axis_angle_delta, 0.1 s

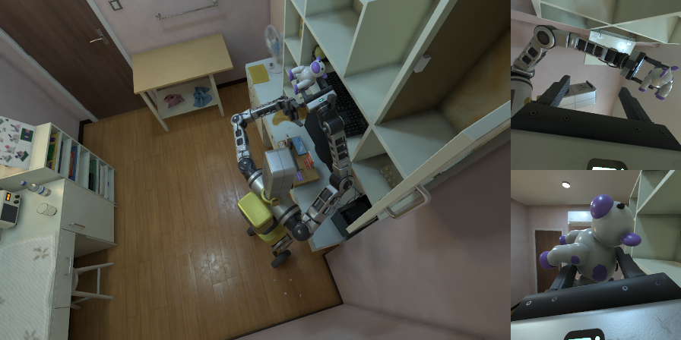R 355 149 957, 18 92 34, 92 -28 27, 68. L 372 184 685, -28 -84 46, 10 45 89, 90. Base. Camera -207 -332 1632, 22 39 -89, 79 -61 -8

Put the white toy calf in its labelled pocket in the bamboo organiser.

right position: 0.2 1.7 -2.2; rotation: 0.39 0.49 0.78 9.6; gripper: 6.0
left position: -0.1 -0.4 1.9; rotation: -0.81 -0.40 -0.43 9.4
base: 0.0 0.0 0.0
